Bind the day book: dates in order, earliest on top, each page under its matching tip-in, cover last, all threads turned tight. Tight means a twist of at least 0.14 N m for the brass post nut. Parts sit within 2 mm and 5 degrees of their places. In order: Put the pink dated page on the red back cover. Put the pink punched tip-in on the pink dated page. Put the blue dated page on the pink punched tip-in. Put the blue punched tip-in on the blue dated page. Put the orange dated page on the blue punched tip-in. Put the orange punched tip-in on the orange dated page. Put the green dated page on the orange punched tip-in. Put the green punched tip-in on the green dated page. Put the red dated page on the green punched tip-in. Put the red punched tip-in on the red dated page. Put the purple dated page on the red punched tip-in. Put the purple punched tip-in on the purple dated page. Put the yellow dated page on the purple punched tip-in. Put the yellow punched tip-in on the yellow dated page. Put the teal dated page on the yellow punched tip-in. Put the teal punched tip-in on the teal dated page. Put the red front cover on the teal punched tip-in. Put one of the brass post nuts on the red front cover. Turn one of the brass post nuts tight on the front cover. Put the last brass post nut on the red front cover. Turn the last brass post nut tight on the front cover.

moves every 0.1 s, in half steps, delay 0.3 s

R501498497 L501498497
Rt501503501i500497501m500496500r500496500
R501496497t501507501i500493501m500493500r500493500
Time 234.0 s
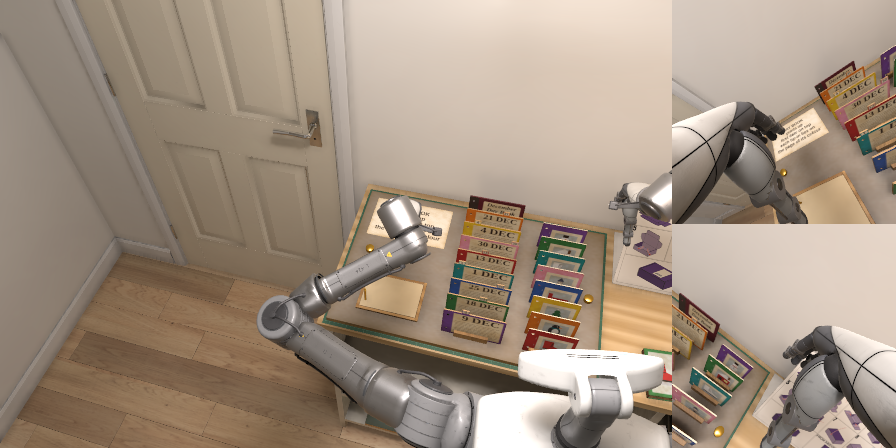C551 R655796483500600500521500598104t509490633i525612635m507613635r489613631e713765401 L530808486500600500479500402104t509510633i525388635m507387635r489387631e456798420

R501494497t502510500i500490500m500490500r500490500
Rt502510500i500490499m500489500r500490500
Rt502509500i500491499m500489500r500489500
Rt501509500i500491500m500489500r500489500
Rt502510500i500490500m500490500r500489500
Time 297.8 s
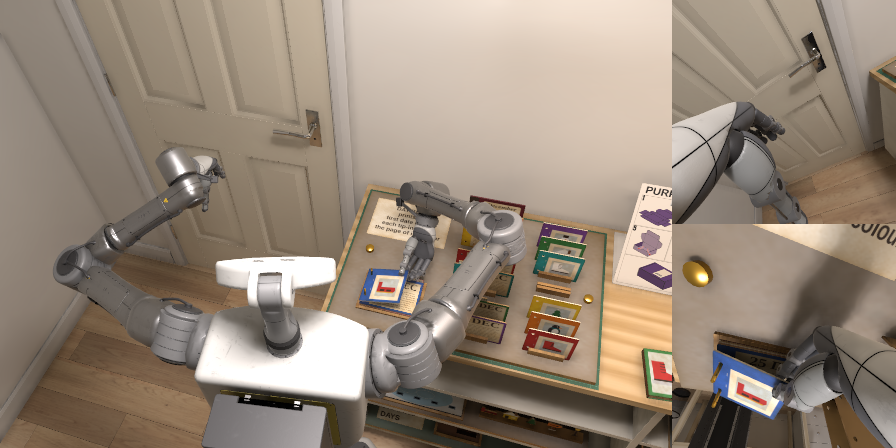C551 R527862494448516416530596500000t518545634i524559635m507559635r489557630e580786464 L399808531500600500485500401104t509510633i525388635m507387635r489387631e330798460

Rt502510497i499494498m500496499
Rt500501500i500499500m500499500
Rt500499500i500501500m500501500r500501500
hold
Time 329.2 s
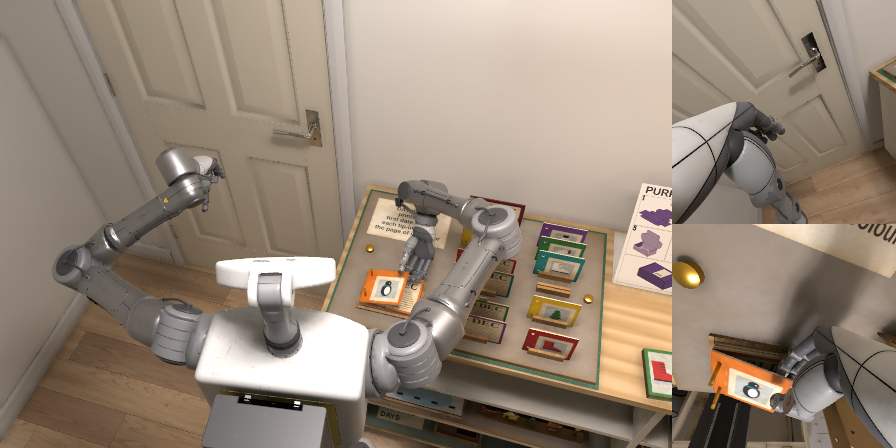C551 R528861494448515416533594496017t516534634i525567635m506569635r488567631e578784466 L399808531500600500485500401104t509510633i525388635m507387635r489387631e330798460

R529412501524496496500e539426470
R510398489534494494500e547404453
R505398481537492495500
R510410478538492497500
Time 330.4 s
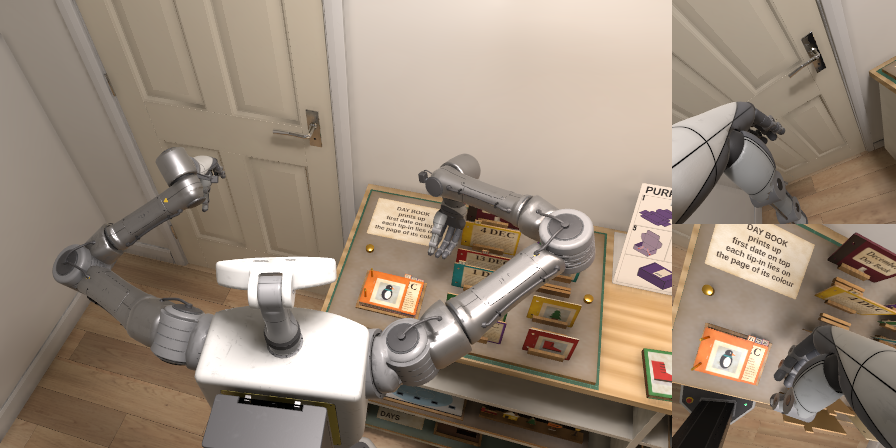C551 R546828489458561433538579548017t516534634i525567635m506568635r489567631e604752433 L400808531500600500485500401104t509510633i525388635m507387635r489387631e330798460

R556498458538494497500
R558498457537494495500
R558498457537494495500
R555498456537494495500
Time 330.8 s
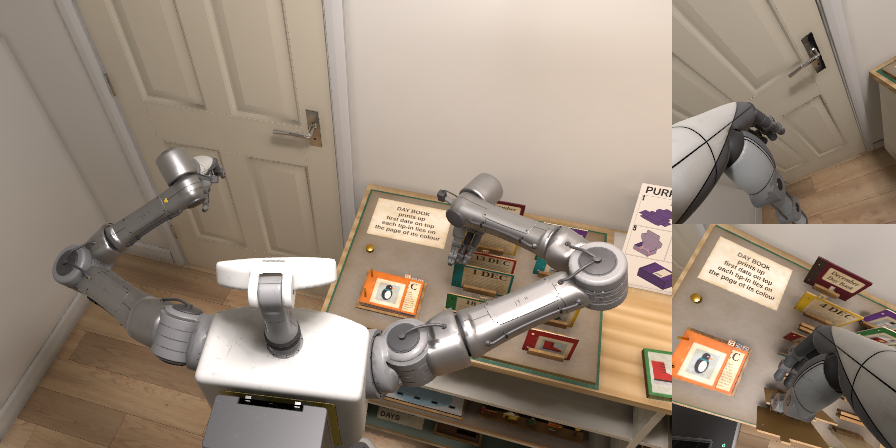C551 R559827481464580452537559572017t516534634i525567635m506568635r489567631e612750410 L400808531500600500485500401104t509510633i525388635m507387635r489387631e330798460

R555500456538494497500
R554508455538494497500
R552522449537494495500e476490395
R544538446537494495500e475494406
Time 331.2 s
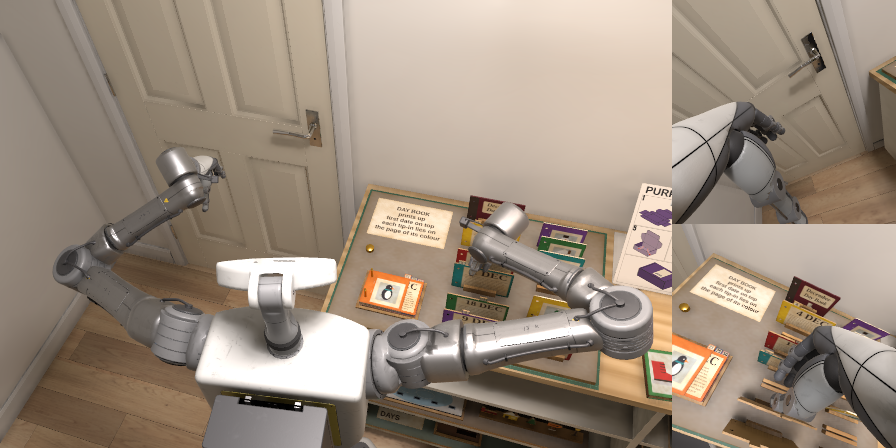C551 R571827473469591474535536586017t516534634i525567635m506568635r489567631e614749384 L400808531500600500485500401104t509510633i525388635m507387635r489387631e330798460

R536554447535496496500e480506428
R523566457523496499500e493518464
R508570477511496500500e509524507
R499564494e517518534
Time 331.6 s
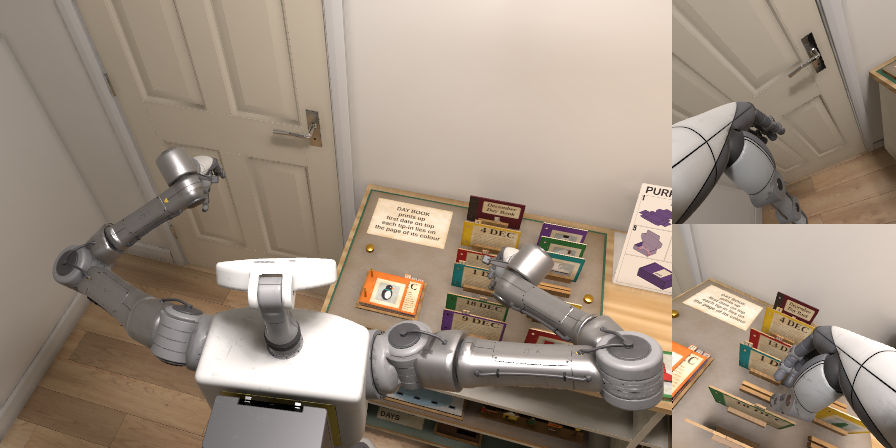C551 R582832465473596499531510594017t516534634i525567635m506568635r489567631e610746361 L400808531500600500485500401104t509510633i525388635m507387635r489387631e330798460

R497550499e516510537
R499532498e511504526
Re506502513
R498502496
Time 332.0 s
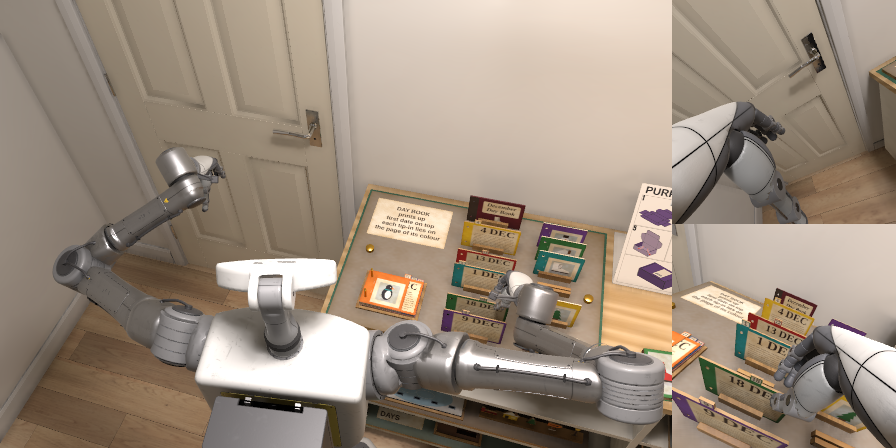C551 R585846460474596508529500596017t516534634i525567635m506568635r489567631e610750359 L400808531500600500485500401104t509510633i525388635m507387635r489387631e330798460

hold
hold
hold
hold
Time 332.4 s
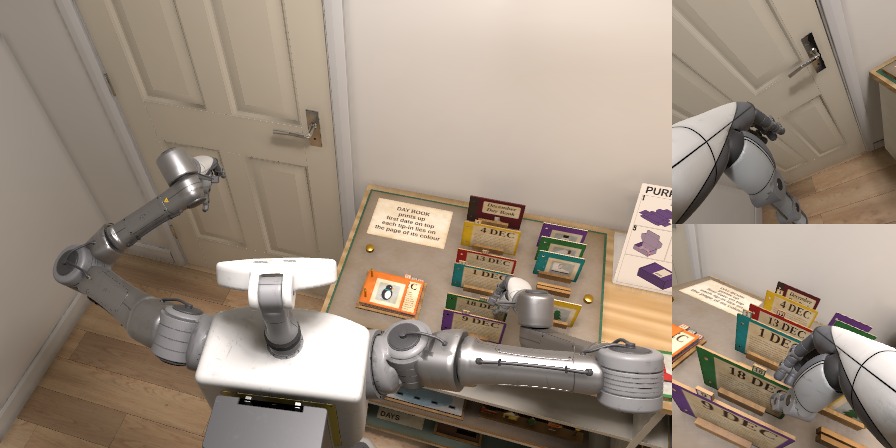C551 R585850459473596508529500596017t516534634i525567635m506568635r489567631e611751362 L400808531500600500485500401104t509510633i525388635m507387635r489387631e330798460

hold
R498496501
hold
hold
hold
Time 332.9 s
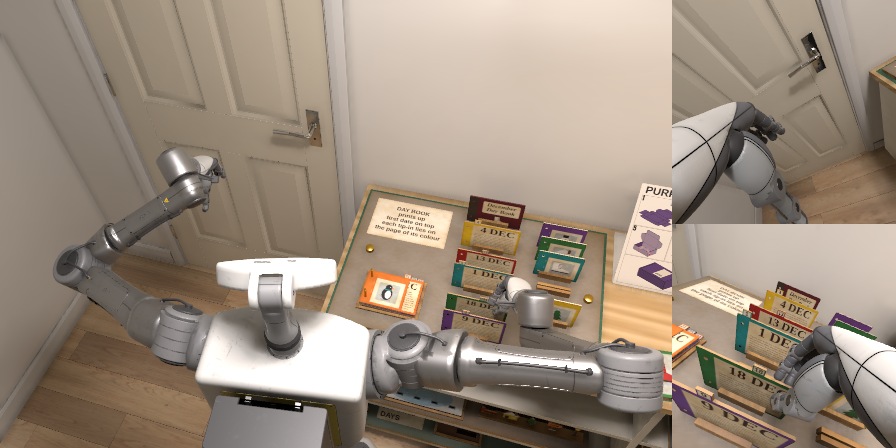C551 R585850459474596508529500596017t516534634i525567635m506568635r489567631e611751362 L400808531500600500485500401104t509510633i525388635m507387635r489387631e330798460

Rt500503500i500497500m500497500r500497500
Rt501505500i500496500m500495500r500496500
Ri500496500r500495500
Rt501504500i500495500m500495500r500495500
Rt501504500i500495500m500495500r500495500
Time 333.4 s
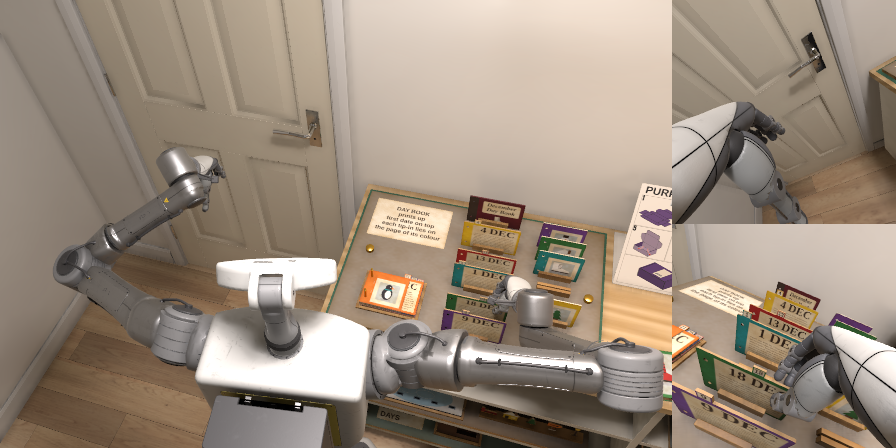C551 R585850460474596508529500596016t516535634i525566635m506567635r489567631e611751363 L400808531500600500485500401104t509510633i525388635m507387635r489387631e330798460

Rt501504500i500495500m500495500r500495500
Rt501504500i500495500m500495500r500495500
Rt500503499i500498499m500499499r500495500
Rt501512495i499495497m500498498r500498499
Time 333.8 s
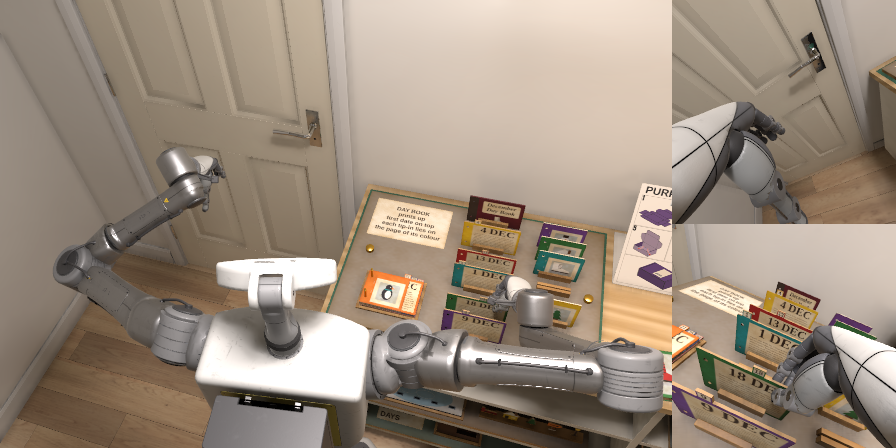C551 R585850460474596508529500596005t517540634i525561635m506561635r489561631e611751363 L400808531500600500485500401104t509510633i525388635m507387635r489387631e330798460

Rt502520491i498492495m500496497r500497499
Rt502522491i498490496m500495498r500496498
Rt502521492m500495498r500496498
Rt502520492
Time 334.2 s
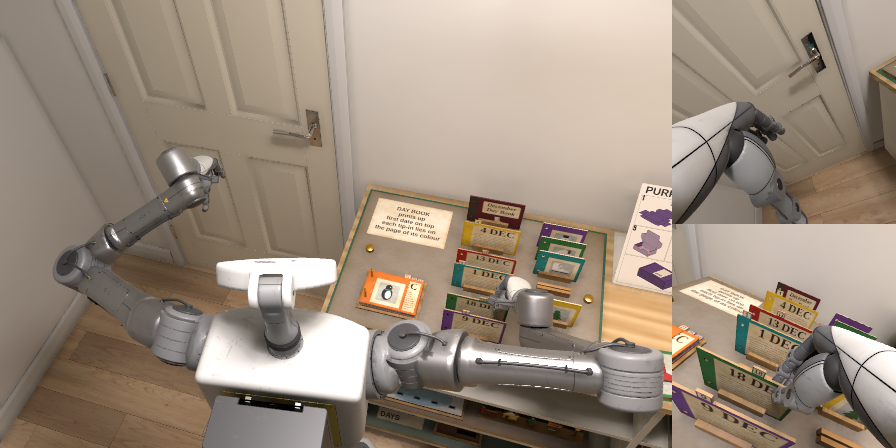C551 R585850460474596508529500596000t517542634i525557635m506558635r488557632e611751363 L400808531500600500485500401104t509510633i525388635m507387635r489387631e330798460

Rt502520492
Rt502520492
Rr501504500
hold
Rr502505500
Rr500501500
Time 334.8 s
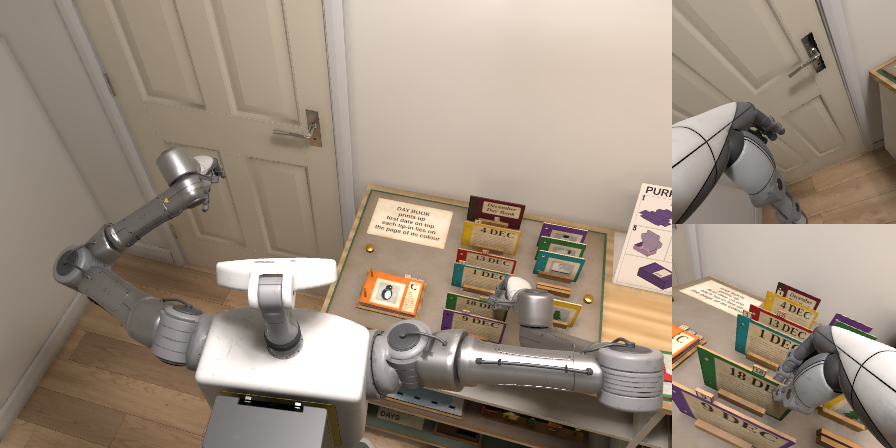C551 R585850460474596508529500596000t517543634i525557635m507558635r488557631e611751363 L400808531500600500485500401104t509510633i525388635m507387635r489387631e330798460

Rr499499500
Rm499494497r499497500
hold
hold
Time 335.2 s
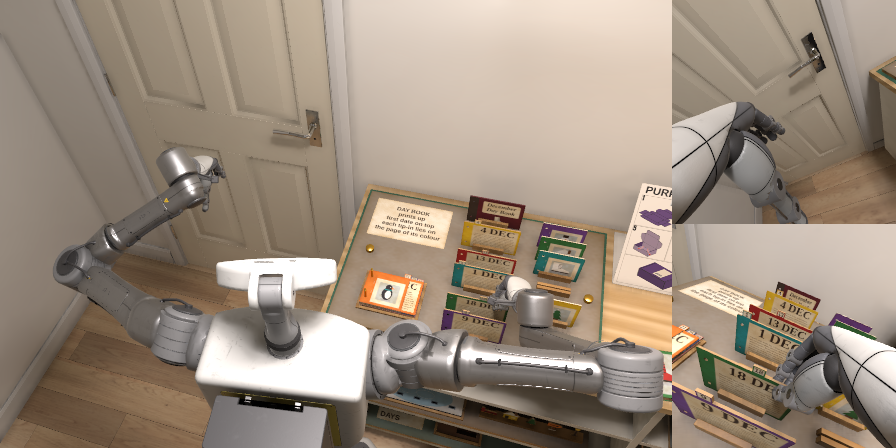C551 R585850460474596508529500596000t517544634i525558635m507558635r489562631e611751363 L400808531500600500485500401104t509510633i525388635m507387635r489387631e330798460

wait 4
R498498496
hold
hold
hold
R499484498
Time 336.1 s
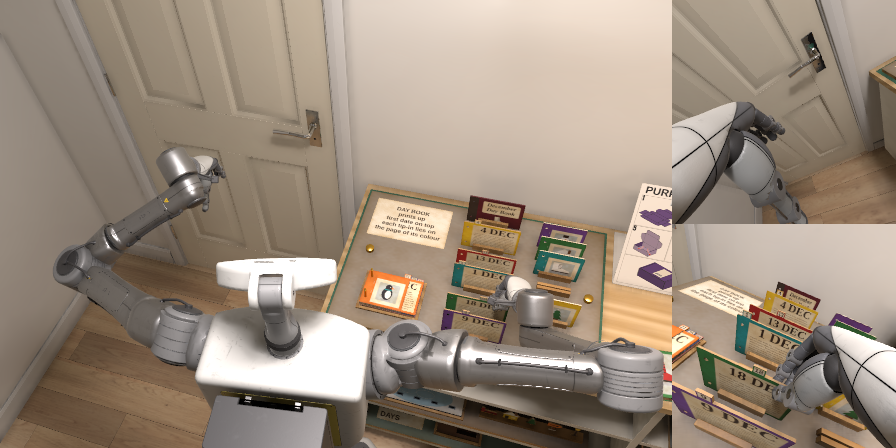C551 R585850460474596508529500596000t517544634i525558635m506558635r489559631e611751362 L400808531500600500485500401104t509510633i525388635m507387635r489387631e330798460

R500468500
R499450507494502501500
R498438516486502502500
R494434522477502503500
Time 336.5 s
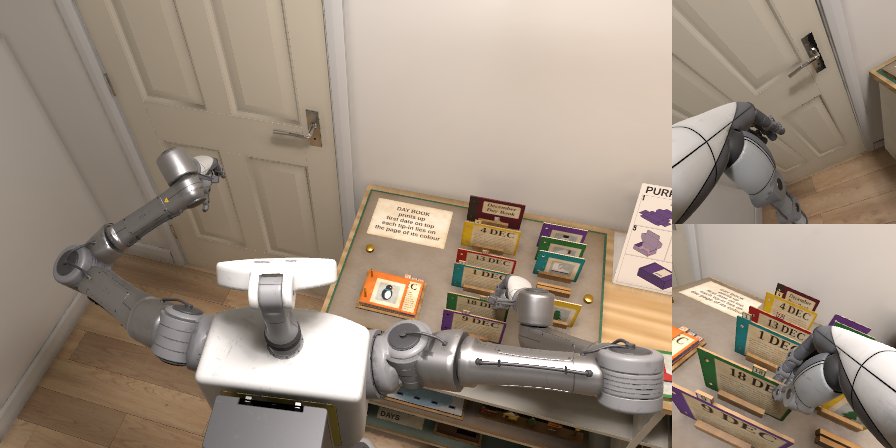C551 R585848460474596508529500596000t517544634i525558635m506558635r489559631e611750362 L400808531500600500485500401104t509510633i525388635m507387635r489387631e330798460

R491436530474502505500
R491438534468504507500
R492434541464504507500
R490430542462502508500
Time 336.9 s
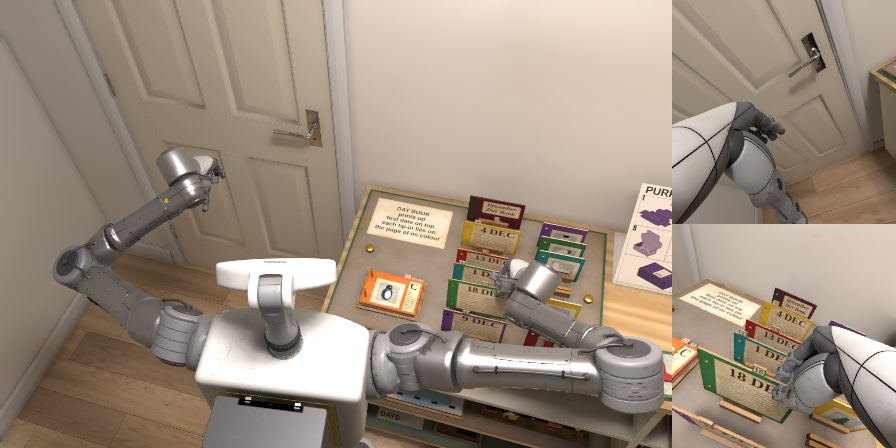C551 R585836463472596498531511595000t517544634i525558635m506558635r489559631e609745361 L400808531500600500485500401104t509510633i525388635m507387635r489387631e330798460

R486430543462502508500
R479440542462504508500
R466460541462504508500
R453482538461504506500
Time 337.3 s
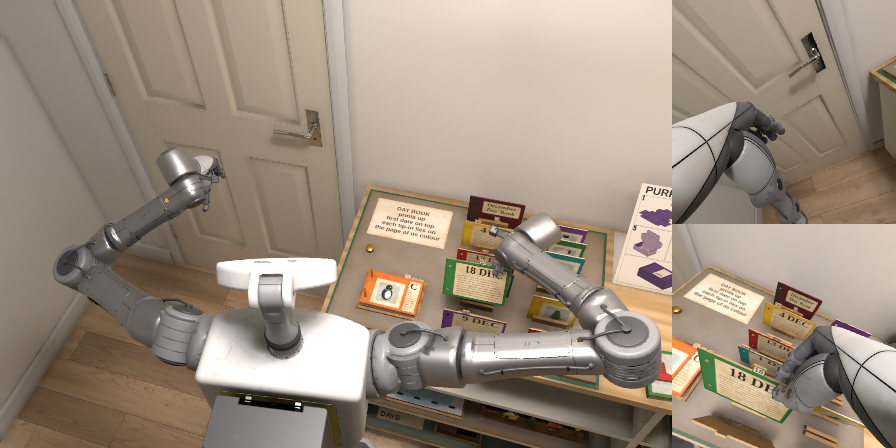C551 R583822470466591475531536588000t517544634i525558635m506558635r489559631e613747373 L400808531500600500485500401104t509510633i525388635m507387635r489387631e330798460

R441500534459504507500
R435512531462504508500
R432518529462504508500
R431518528462504508500
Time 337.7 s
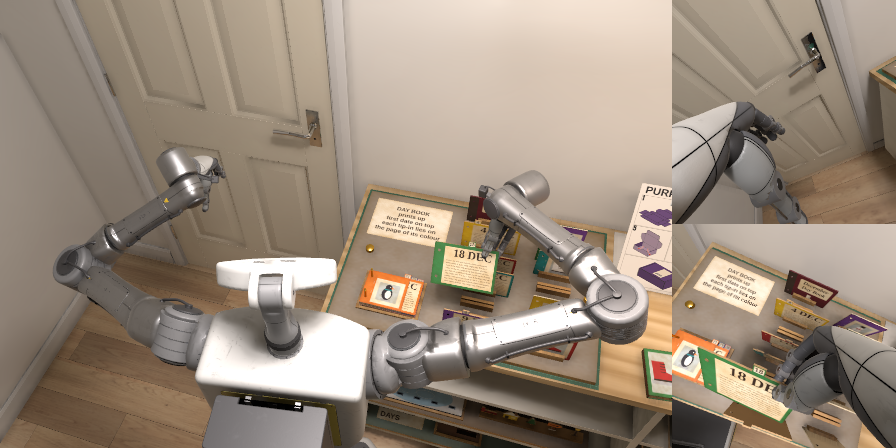C551 R575815478460579453531560574000t517544634i525558635m506558635r489559631e614749394 L400808531500600500485500401104t509510633i525388635m507387635r489387631e330798460

R431518528462502508500e466518613
R432518529464502507500
R431518528464504507500
R432522525464504507500
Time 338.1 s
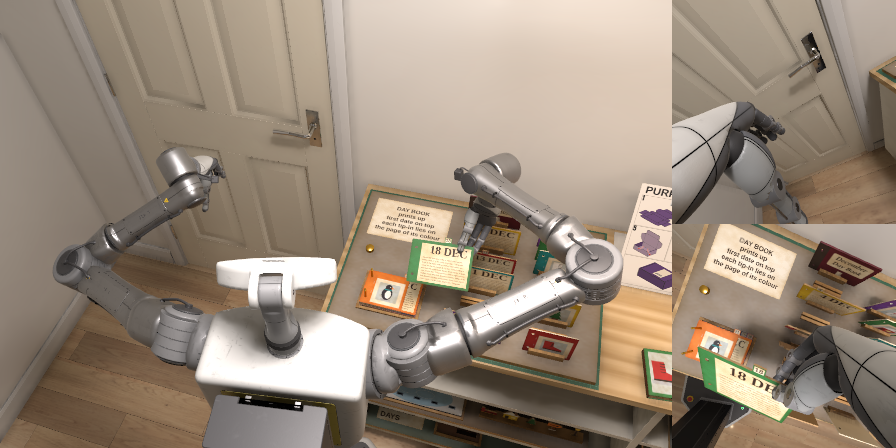C551 R563818483455563436529578556000t517544634i525558635m506558635r489559631e611753417 L400808531500600500485500401104t509510633i525388635m507387635r489387631e330798460

R438532523462504508500
R444544522462504508500
R453564518463504510500
R463580514465504509500
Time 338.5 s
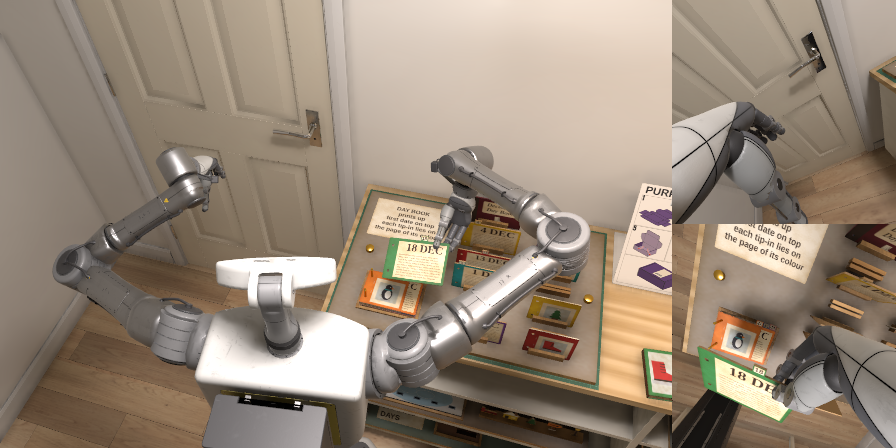C551 R546822489451538422525592529000t517544634i525558635m506558635r489559631e602758438 L400808531500600500485500401104t509510633i525388635m507387635r489387631e330798460

R473588507470504506500
R482582503477502503500e453564547
R493562499488502503500
R499538498
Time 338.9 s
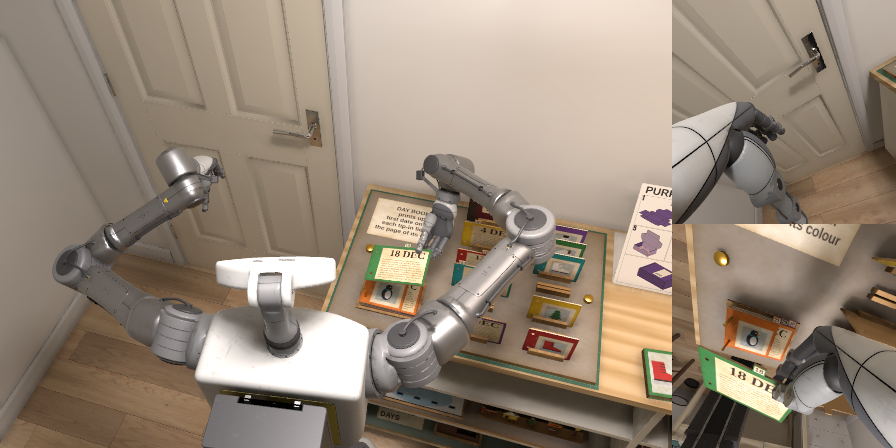C551 R537835493447513416520598502000t517544634i525558635m506558635r489559631e592771454 L399808531500600500485500401104t509510633i525388635m507387635r489387631e330798460

R501518497
hold
hold
hold
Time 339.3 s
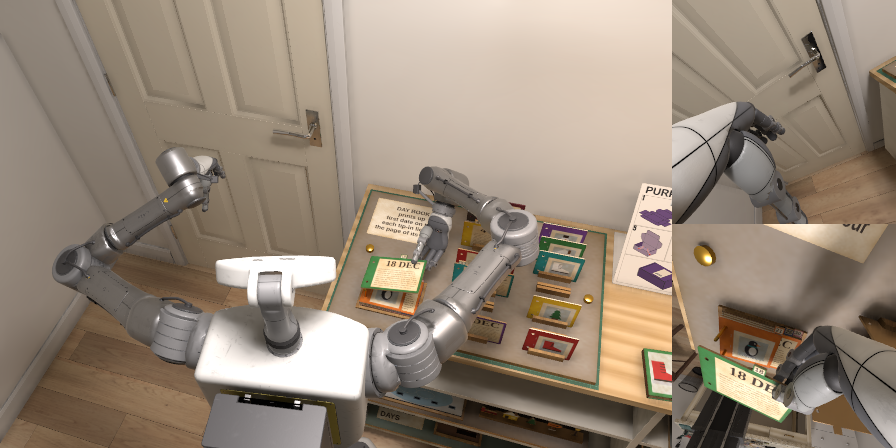C551 R535846493446504416518598494000t517544634i525558635m506558635r489559631e586781460 L399808531500600500485500401104t509510633i525388635m507387635r489387631e330798460

hold
hold
R503498497
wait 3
R493508499504500500500
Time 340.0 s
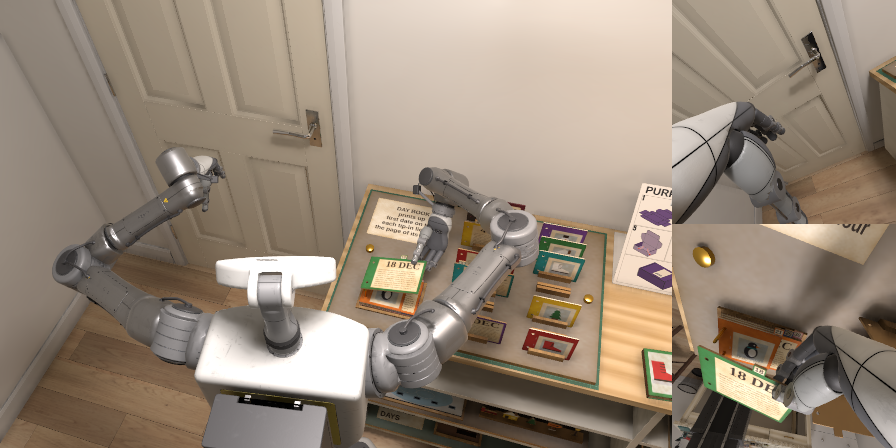C551 R535847493446505416518598495000t517544634i525558635m506558635r489559631e586781460 L399808531500600500485500401104t509510633i525388635m507387635r489387631e330798460

R489518500508500499500
R491524500508500499500
R497524499
R501520497
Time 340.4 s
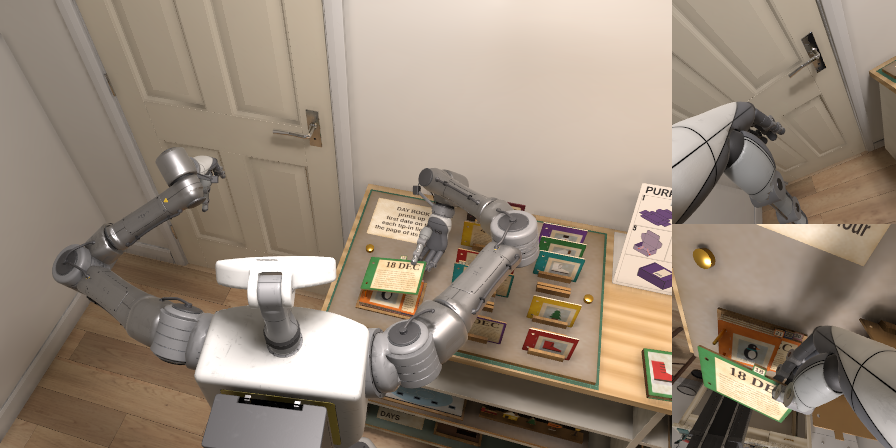C551 R535848493446506416518598496000t517544634i525558635m506558635r489559631e586781460 L399808531500600500485500401104t509510633i525388635m507387635r489387631e330798460

R501516497
R501512497
R501510497
R501510497
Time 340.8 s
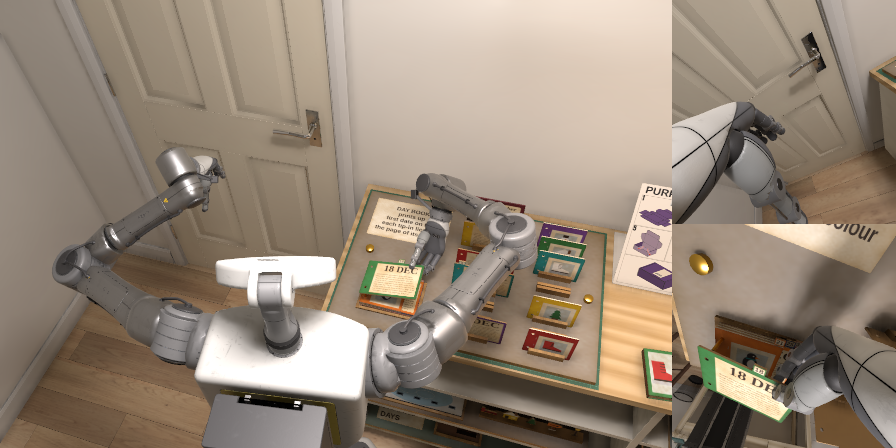C551 R534853494446509417518598499000t517544634i525558635m506558635r489559631e585784460 L399808531500600500485500401104t509510633i525388635m507387635r489387631e330798460

R499510498
hold
hold
R500498496
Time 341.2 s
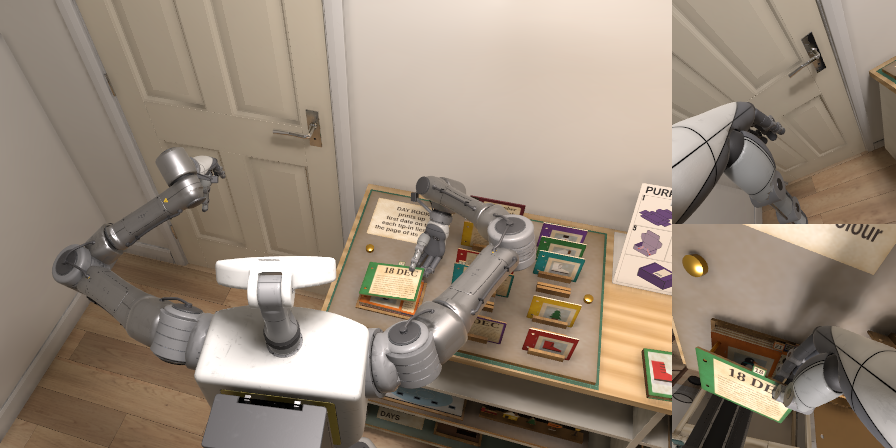C551 R534856494446509417519598499000t517544634i525558635m506558635r489559631e585785460 L399808531500600500485500401104t509510633i525388635m507387635r489387631e330798460

hold
R501500497
R501508497498500496500
R499518498498500494500
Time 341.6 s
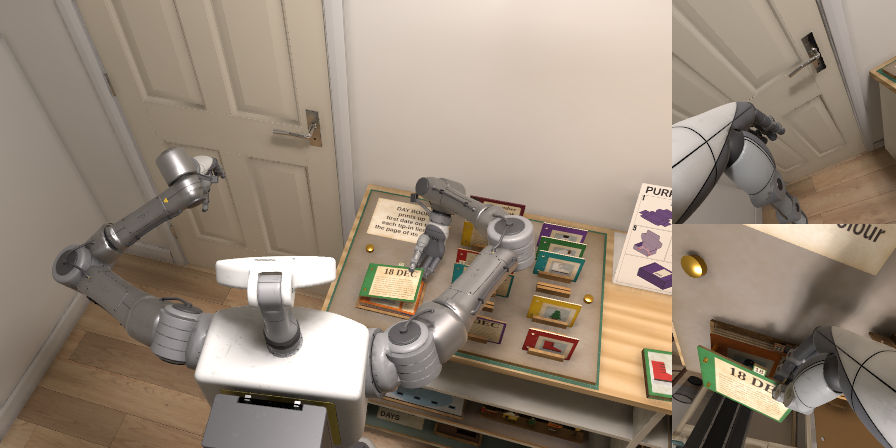C551 R534857494446509417519598499000t517544634i525558635m506558635r489559631e585786460 L399808531500600500485500401104t509510633i525388635m507387635r489387631e330798460

R497522499497500493500
R499520498498500490500
R499510498
hold
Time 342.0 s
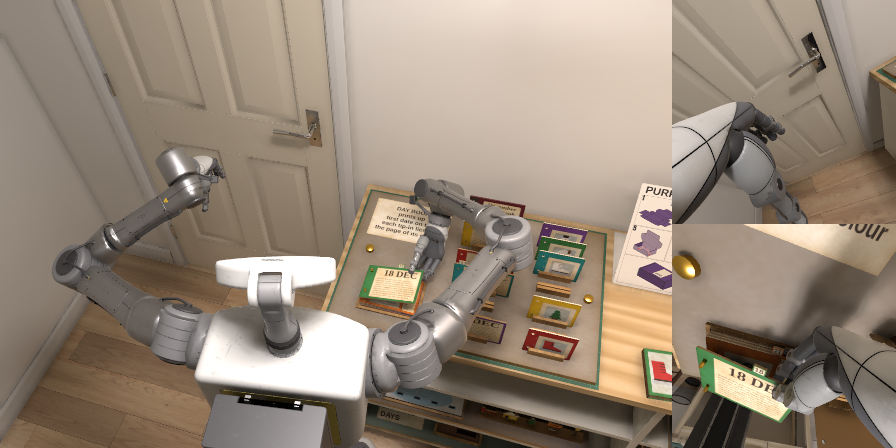C551 R534859494446510417521598498000t517544634i525558635m506558635r489560631e584787461 L399808531500600500485500401104t509510633i525388635m507387635r489387631e330798460

hold
hold
Rt502510497i499495498m500497499
Rt500499500i500499500m500499500
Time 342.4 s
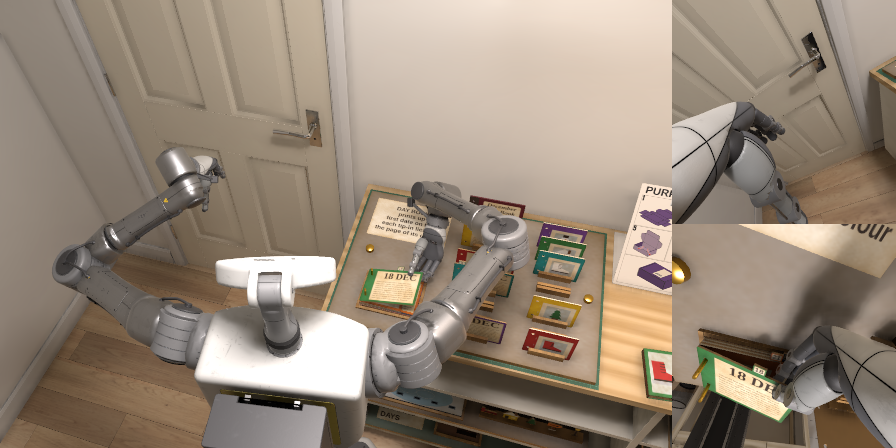C551 R533861494446511416525597497000t517544634i525558635m506558635r489559631e582788462 L399808531500600500485500401104t509510633i525388635m507387635r489387631e330798460

Ri500501500m500501500r500501500
hold
Rt500500499i500501500m500501500r500502500
Ri500501500m500501500r500502500
Rt499496500i500506500m500506500r500506500
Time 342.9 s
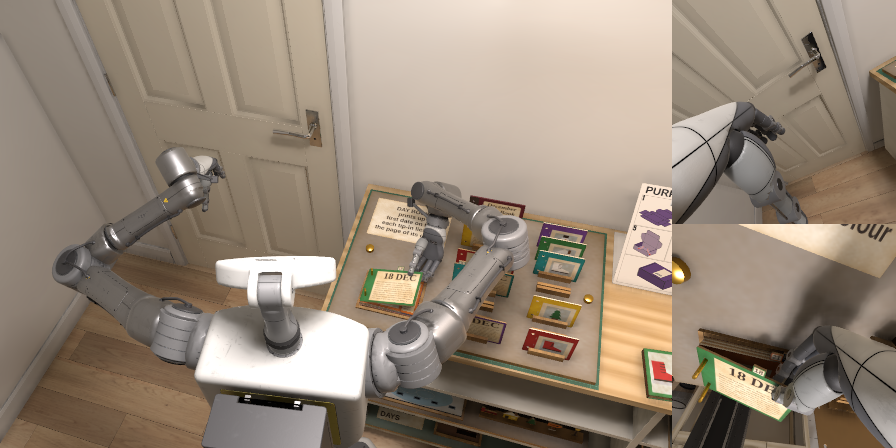C551 R534861494446511416525597497001t517542634i525559635m506559635r489559631e582788462 L399808531500600500485500401104t509510633i525388635m507387635r489387631e330798460

Rt499493501i500507500m500508500r500507500
Rm500506500r500505500
hold
hold
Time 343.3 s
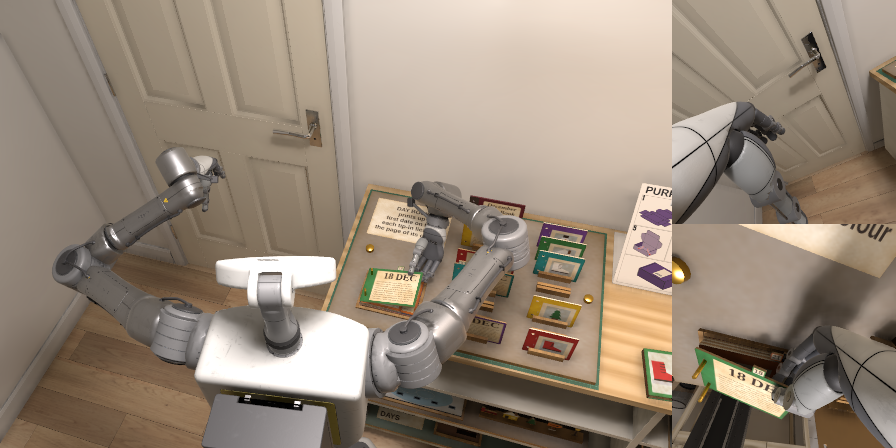C551 R534861494446511416525597497003t517541633i525560635m506560635r489562631e582788462 L399808531500600500485500401104t509510633i525388635m507387635r489387631e330798460

Rt500499500
hold
R501498497
hold
R501496497
hold
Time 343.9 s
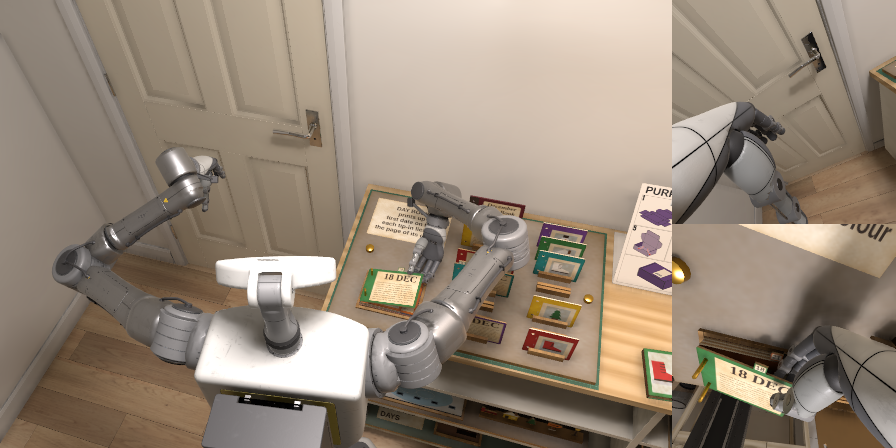C551 R534861494446511416525597497016t516534634i525567635m506567635r489568631e582788462 L399808531500600500485500401104t509510633i525388635m507387635r489387631e330798460

R501494497
R502494504
R505494517
R511492535
R518486551
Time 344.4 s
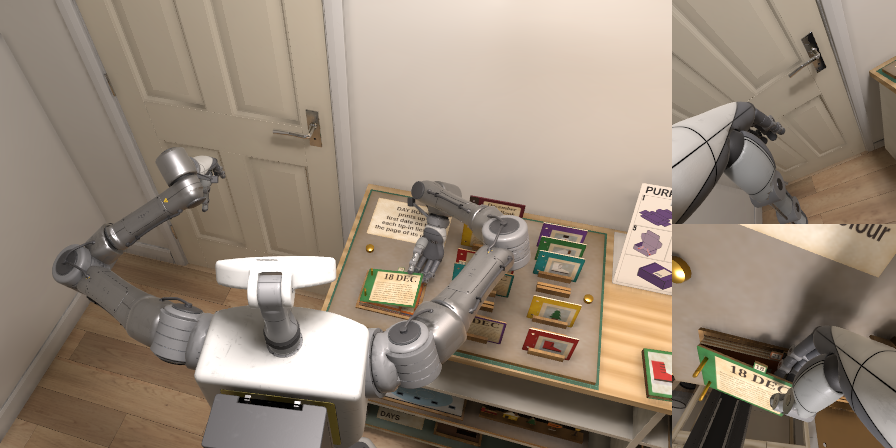C551 R534861494446511416525597497017t516534634i525567635m506567635r489568631e582788462 L399808531500600500485500401104t509510633i525388635m507387635r489387631e330798460

R518464551510498498500e468482527
R513426536523496497500
R514396518534496494500
R517388508538496492500
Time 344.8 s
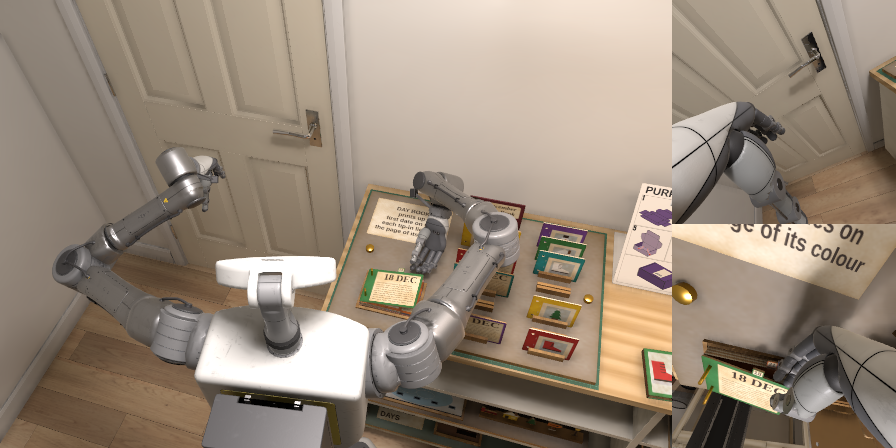C551 R536859502446511417525597497017t516534634i525567635m506568635r489568631e577789466 L399808531500600500485500401104t509510633i525388635m507387635r489387631e330798460

R527396508536496493500
R543412510536494493500
R564434507537494495500e545446448
R584454503535496496500e547460443
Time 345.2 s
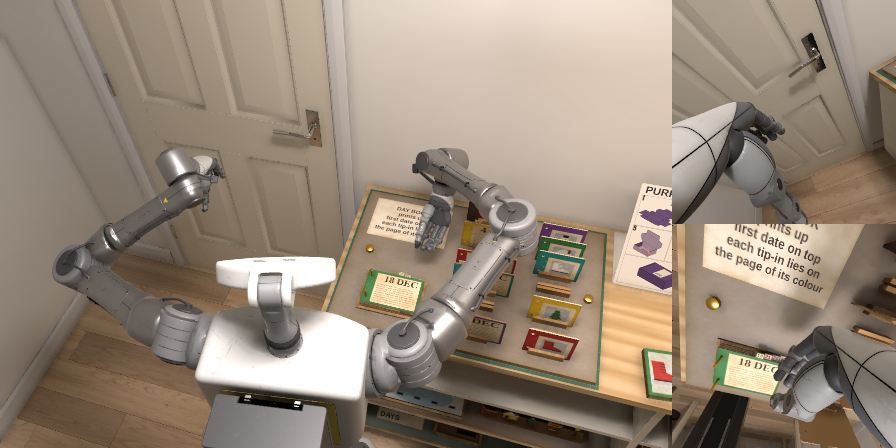C551 R539842507449531419528594518017t516534634i525567635m506568635r489568631e584773461 L399808531500600500485500401104t509510633i525388635m507387635r489387631e330798460

R600472498533496495500e546472436
R607486495531496495500
R611494493530496494500
R609498494528496494500
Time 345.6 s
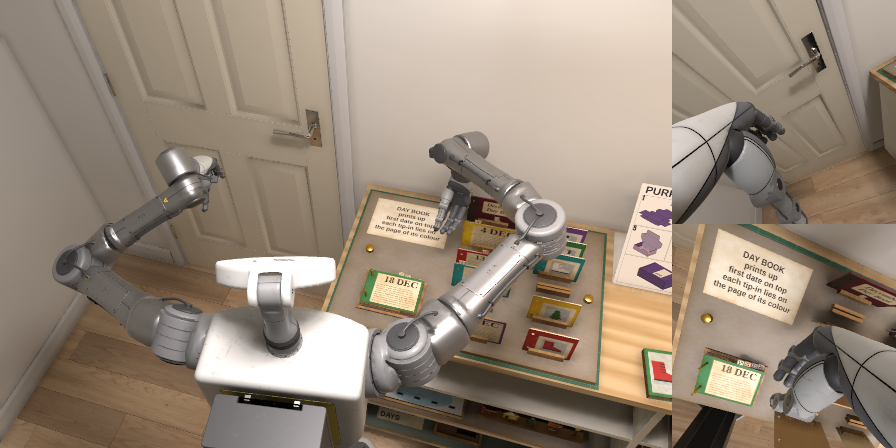C551 R554828509454555430532583545017t516534634i525567635m506568635r489568631e594761450 L399808531500600500485500401104t509510633i525388635m507387635r489387631e330798460

R609498496528496494500
R609498494528496494500
R609498494530498494500
R609498494530498494500e522496449
